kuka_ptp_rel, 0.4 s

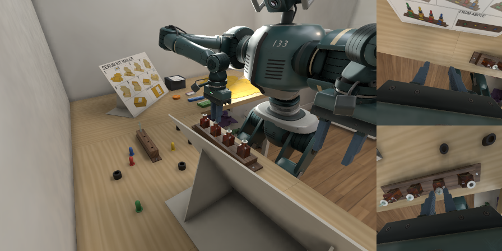R joints 102 22 -102 127 -86 77 -77, 296 -37 104, 1 0 -100, 0 -100 0, 21. L joints 93 91 -74 132 102 -104 42, 292 362 193, 1 0 -100, 0 -100 0, 47. Torso joints 362. Base. Camera 708 501 454, -41 -77 -49, -87 49 -4

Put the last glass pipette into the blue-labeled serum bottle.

R: PTP_REL {A1 2.29, A2 6.33, A3 2.48, A4 -3.46, A5 4.57, A6 3.60, A7 -9.84}
R: GRIP(24.5)
L: PTP_REL {A1 0.00, A2 -0.11, A3 0.00, A4 -0.04, A5 0.00, A6 -0.04, A7 0.07}
